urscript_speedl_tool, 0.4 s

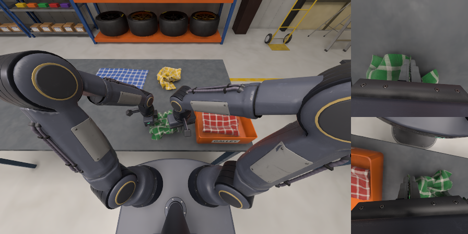R 24 518 252, 0 100 0, -96 0 -27, 3. L -138 608 333, 0 100 0, -14 0 99, 2. Base. Head 0 58. Camera 1452, 0 85 53, 100 0 0

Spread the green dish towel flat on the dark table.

speedl(in_tool([-0.024, -0.009, -0.036, 0.00, -0.01, -0.64]), a=5) # right
rq_move(255) # right
speedl(in_tool([0.020, -0.008, -0.084, 0.00, 0.00, -0.06]), a=5) # left
rq_move(255) # left
set_base([0.000, 0.000, 0.000])
set_head([0.00, 0.00])
